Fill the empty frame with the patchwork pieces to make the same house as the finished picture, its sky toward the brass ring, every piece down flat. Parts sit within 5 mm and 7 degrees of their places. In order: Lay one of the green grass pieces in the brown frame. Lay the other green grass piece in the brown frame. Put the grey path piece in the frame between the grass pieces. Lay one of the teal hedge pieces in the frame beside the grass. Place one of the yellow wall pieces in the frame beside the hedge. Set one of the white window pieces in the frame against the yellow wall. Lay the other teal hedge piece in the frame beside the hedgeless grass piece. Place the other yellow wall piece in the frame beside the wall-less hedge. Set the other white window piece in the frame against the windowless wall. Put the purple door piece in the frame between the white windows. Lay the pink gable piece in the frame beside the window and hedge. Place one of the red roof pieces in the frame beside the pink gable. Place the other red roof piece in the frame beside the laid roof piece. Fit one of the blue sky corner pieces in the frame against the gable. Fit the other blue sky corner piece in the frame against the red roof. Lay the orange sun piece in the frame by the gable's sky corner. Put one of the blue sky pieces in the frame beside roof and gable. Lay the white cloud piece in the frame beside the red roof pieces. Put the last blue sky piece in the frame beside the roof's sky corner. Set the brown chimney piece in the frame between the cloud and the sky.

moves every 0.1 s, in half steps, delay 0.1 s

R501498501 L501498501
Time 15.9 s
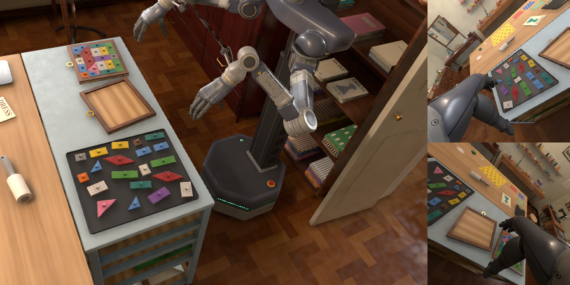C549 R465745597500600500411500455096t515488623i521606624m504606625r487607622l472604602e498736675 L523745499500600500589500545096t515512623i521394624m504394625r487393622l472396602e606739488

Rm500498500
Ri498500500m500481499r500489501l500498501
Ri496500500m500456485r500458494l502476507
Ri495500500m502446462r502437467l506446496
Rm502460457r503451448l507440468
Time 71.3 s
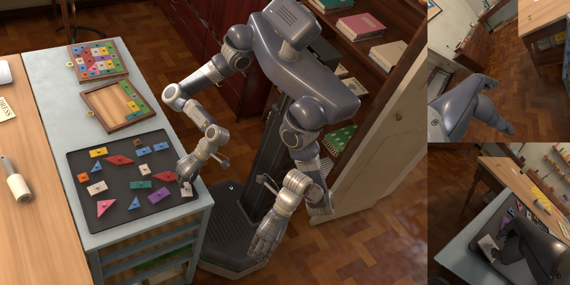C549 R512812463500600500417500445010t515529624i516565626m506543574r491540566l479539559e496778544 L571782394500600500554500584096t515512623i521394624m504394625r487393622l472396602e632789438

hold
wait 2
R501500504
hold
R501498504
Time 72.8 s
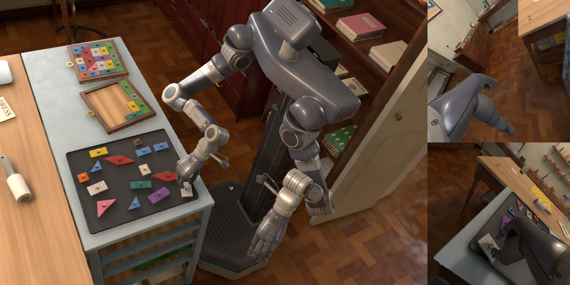C549 R512813463500600500417500445010t515529624i516565626m506543574r491540566l479539559e496778545 L571782394500600500554500584096t515512623i521394624m504394625r487393622l472396602e632789438

R500516503t500503500i500494499
R501512501t500504500
Ri500494500
R500502503t500503500i500496500
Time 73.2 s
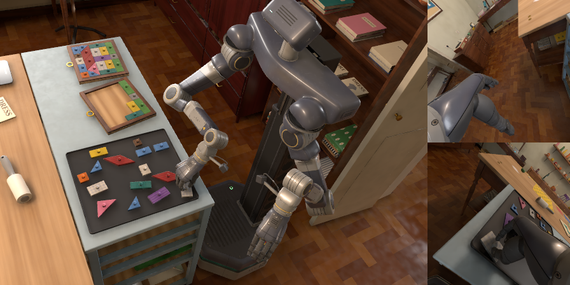C549 R512817463500600500417500445005t515531624i516561625m506543574r491540566l479539559e497780547 L571782394500600500554500584096t515512623i521394624m504394625r487393622l472396602e632789438

Rt500499500i500496500
Ri501494500
R501500504t500503499i500497499
R501494504t501509498i501494497m500500498r500500498l500500498
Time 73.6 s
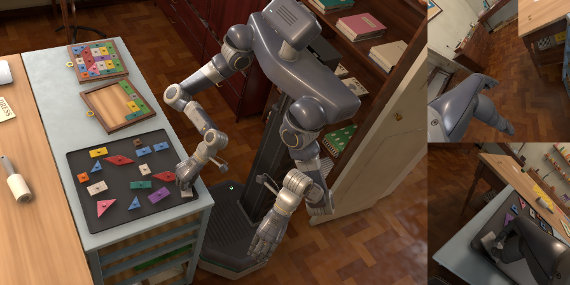C549 R512817463500600499417499445004t515531624i516558626m506543574r491540566l479539559e497780547 L571782394500600500554500584096t515512623i521394624m504394625r487393622l472396602e632789438

R500484506m500500497r500500497l501500497
R493470507500498500500t501509498i501494498m500500497e486484500
R481460513i501493498m500500497r500500497l501501497
R460458525500496500500t500507498m500500497r500500497
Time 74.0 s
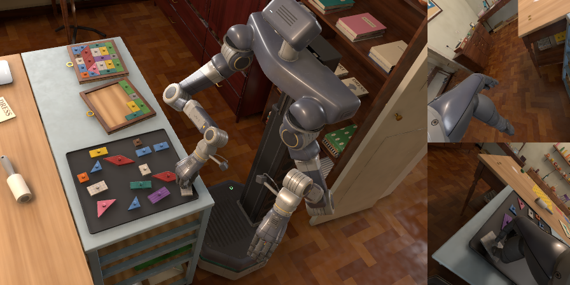C549 R512814464500600500417500444002t515533624i516558625m506544571r491540563l479539557e496779547 L571782394500600500554500584096t515512623i521394624m504394625r487393622l472396602e632789438

R443462539500492500500m500500497l500500498
R429470550500490500500m500500497r499501497l500500498e478482578
R420482559500490500500e482482590
R419492563500490500500t501507498m500500497l500501499e493486599
